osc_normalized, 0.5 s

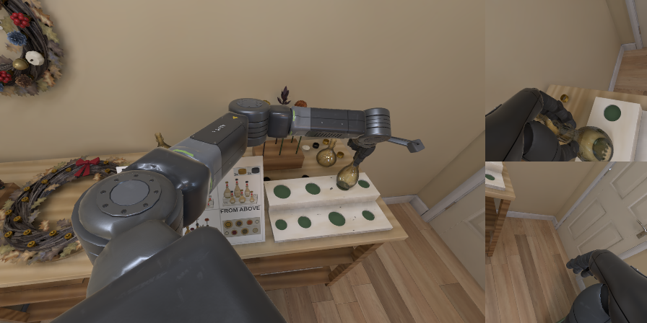R 302 -441 1084, 0 0 -100, 98 20 0, 96, tips 15 -12 123, 21 106 124, 4 106 125, -13 107 122, -28 104 102. L 640 207 998, 0 0 -100, -96 -30 0, 15, tips 15 -30 124, 24 -59 125, 6 -61 125, -10 -43 56, -22 -42 51. Base. Head 53 46. Camera 40 63 1481, 42 56 -72, 79 -61 0

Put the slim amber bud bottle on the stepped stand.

[-0.003, 0.000, 0.001, 0.000, 0.000, 0.000, -1.00, 0.000, 0.000, 0.000, 0.000, 0.000, 0.000, 0.000, 0.000, 0.000, 0.000, 0.000, 0.000, 0.000, 0.000, 0.000, -0.004, 0.002, -0.009, 0.000, 0.000, 0.000, 0.43, -0.008, 0.124, 0.020, 0.010, -0.096, 0.012, 0.002, -0.089, 0.018, 0.001, 0.008, 0.007, 0.000, 0.000, 0.000, 0.000, 0.000, 0.000, 0.000, 0.000]
